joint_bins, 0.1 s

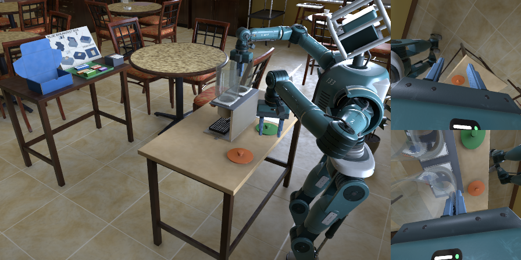R joints 118 50 -112 84 -72 91 -39, 510 -312 382, 1 0 -100, -94 34 -1, 3. L joints 117 71 -94 127 -70 102 -31, 330 279 392, -1 0 -100, 100 4 -1, 55. Torso joints 464. Base. Camera 362 1337 1009, 20 -84 -51, -97 -23 1

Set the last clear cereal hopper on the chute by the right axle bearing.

128 128 128 127 128 128 128 55 128 128 128 128 128 128 128 126 128 128 128 128
